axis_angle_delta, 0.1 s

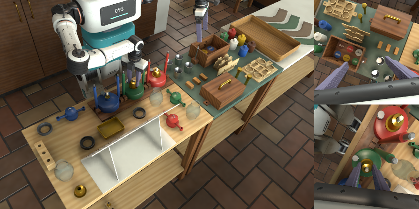R 325 -31 76, 0 0 -100, 92 39 0, 37. L 345 443 229, 22 13 -97, 50 -87 0, 128. Base. Camera 1107 -633 1059, -45 47 -76, 63 77 10

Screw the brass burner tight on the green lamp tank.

right position: 0.0 0.0 0.0; rotation: 0.00 0.00 -1.00 27.0; gripper: 3.3
left position: 0.0 0.0 0.0
base: 0.0 0.0 0.0
